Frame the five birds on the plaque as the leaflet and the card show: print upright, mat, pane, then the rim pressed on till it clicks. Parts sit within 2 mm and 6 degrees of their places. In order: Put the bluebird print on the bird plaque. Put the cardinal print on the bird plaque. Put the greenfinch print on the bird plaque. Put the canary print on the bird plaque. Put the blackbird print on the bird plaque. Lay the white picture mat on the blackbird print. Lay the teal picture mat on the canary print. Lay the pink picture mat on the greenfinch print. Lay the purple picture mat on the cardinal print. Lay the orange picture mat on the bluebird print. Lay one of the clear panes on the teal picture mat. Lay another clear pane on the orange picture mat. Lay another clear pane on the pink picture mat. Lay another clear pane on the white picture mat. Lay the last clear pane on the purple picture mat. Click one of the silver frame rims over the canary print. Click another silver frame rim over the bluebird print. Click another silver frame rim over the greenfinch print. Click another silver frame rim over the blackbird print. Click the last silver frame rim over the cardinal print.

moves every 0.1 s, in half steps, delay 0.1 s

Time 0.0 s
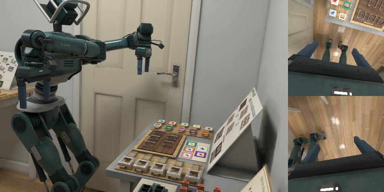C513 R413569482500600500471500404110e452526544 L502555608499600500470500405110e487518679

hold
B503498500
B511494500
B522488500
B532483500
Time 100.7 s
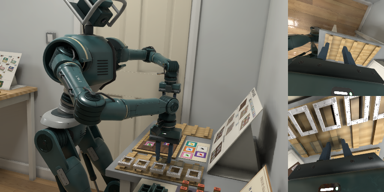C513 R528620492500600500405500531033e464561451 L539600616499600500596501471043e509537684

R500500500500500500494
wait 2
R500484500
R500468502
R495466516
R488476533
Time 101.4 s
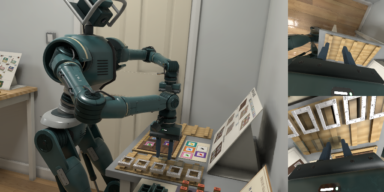C513 R528616493500600501405500531033e465560450 L539600616499600500596501471043e509537684

R480482555
R473488574
R469496582
R469504584500498500500
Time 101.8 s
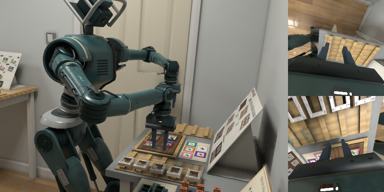C513 R523612505500600500405500531033e468560452 L539600616499600500596501471043e509537684

R469508584
R471510580
R476512566
R483512545
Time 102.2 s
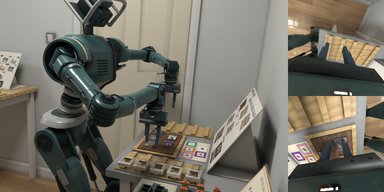C513 R517614523500600500405500530033e474564459 L539600616499600500596501471043e509537684

R491506523
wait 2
R500500500
hold
R500502500
R500506500
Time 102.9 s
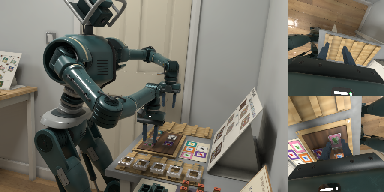C513 R515615527500600500405500530033e476566462 L539600616499600500596501471043e509537684

R500510500
R500512500
R500510500
R500508500
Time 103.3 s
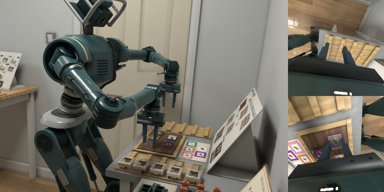C513 R515617527500600500405500530033e476567462 L539600616499600500596501471043e509537684

hold
R498504500
hold
hold
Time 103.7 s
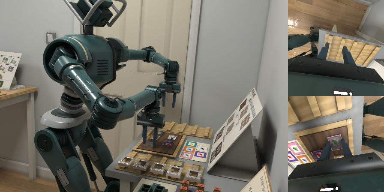C513 R515618527500600500405500530033e476568462 L539600616499600500596501471043e509537684

R500502500500500500510
hold
hold
hold
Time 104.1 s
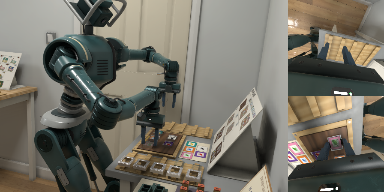C513 R515618527500600500405500531043e476568462 L539600616499600500596501471043e509537684

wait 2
R500486500
R502474498
R509474485
R520482471
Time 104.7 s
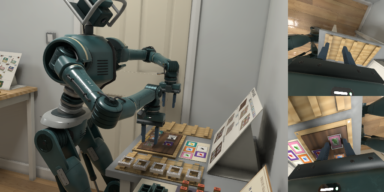C513 R515616527500600500405500530043e476566462 L539600616499600500596501471043e509537684

R537488449
R548492433
R551496425
R553498424
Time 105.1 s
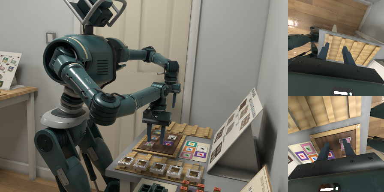C513 R522613517500600500405500531043e474563458 L539600616499600500596501471043e509537684

R553500424
R553502424
R553504422
R551504426
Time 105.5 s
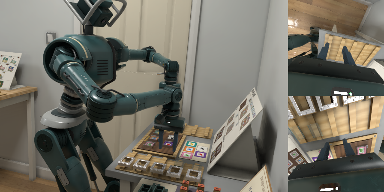C513 R533613501500600501405500530043e472559455 L539600616499600500596501471043e509537684

R540506443
R529506460
R515504479
hold
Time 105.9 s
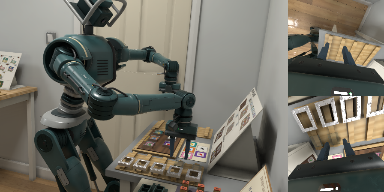C513 R542614488500600501405500530043e473558455 L539600616499600500596501471043e509537684

hold
hold
R500508502
R498516502
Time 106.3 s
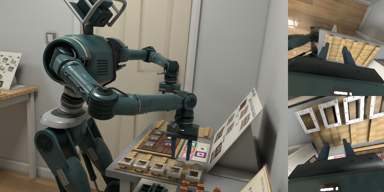C513 R543614487501600500405501530043e473558455 L539600616499600500596501471043e509537684

R498520500500502500500
R500520500
R500518500
R500514500
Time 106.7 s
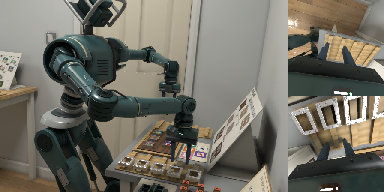C513 R542618487501600500405500531043e473559456 L539600616499600500596501471043e509537684

R500508500
hold
R500502500
R500500500500500500485
R500500500
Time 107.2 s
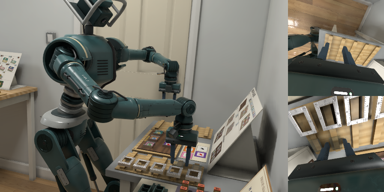C513 R542620487501600500405501531043e473560456 L539600616499600500596501471043e509537684

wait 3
R500500500500500500494
hold
hold
R500484500
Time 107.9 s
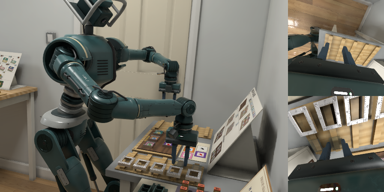C513 R542620487501600500405501531033e473560456 L539600616499600500596501471043e509537684

R500470504
R499468518
R498476538
R500484566
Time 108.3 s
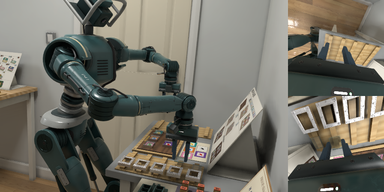C513 R542615489501600500405501532033e474558456 L539600616499600500596501471043e509537684

R500490586
R498494598
R498498598
R498500598500498500500
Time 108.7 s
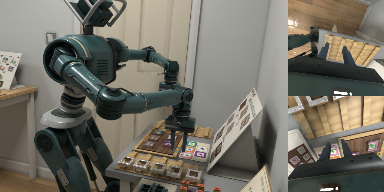C513 R542612506501600500405500531033e480559462 L539600616499600500596501471043e509537684

R496502598
R496502598
R498504598
R498506598
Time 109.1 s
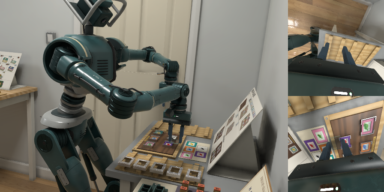C513 R541613527500600500405500531033e488561473 L539600616499600500596501471043e509537684

R498508594
R499510576
R499510552e511514541
R500506526
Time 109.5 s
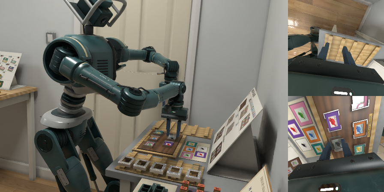C513 R541614546500600500405500531033e495563486 L539600616499600500596501471043e509537684

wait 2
R500500500
hold
R500502500
R500506498
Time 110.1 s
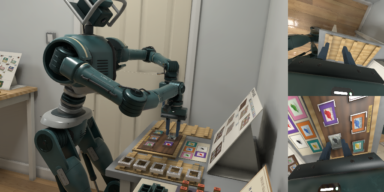C513 R541615550500600500405500531033e495564489 L539600616499600500596501471043e509537684

R500510498
R500512500
R500510500
R500508500
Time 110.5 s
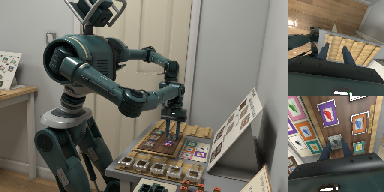C513 R541617549500600500405500531033e495565489 L539600616499600500596501471043e509537684

hold
R500502500
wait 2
R500502500500500500510
hold
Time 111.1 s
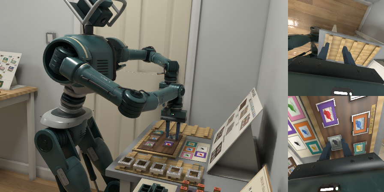C513 R541618549500600500405500531033e495565489 L539600616499600500596501471043e509537684

hold
hold
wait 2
R500488500
R500476496
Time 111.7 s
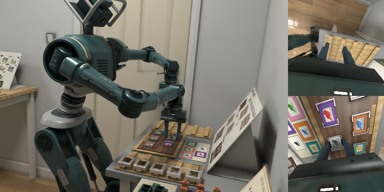C513 R541618549500600500405500531043e495566489 L539600616499600500596501471043e509537684

R505474480
R511480459
R517488429
R524492404
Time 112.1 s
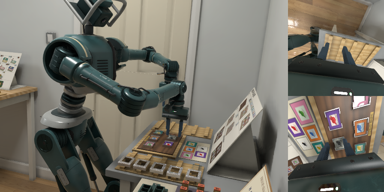C513 R542613543500600500405500531043e494563486 L539600616499600500596501471043e509537684

R525496392
R525498390
R525500390
R527500392
